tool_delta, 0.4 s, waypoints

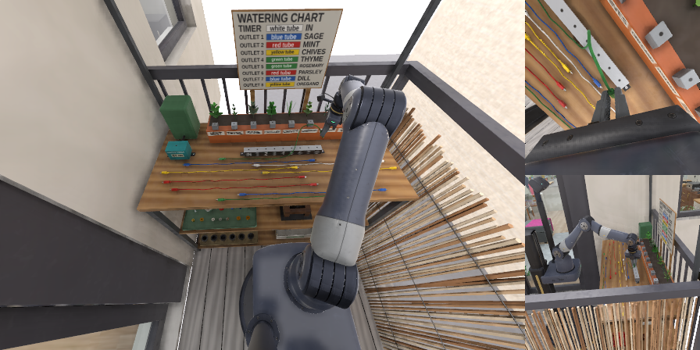R 284 548 640, -16 98 6, 35 0 93, 11. Base. Camera 697, 0 81 58, 100 0 0

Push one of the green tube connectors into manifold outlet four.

R594468518488545531489 B500500500
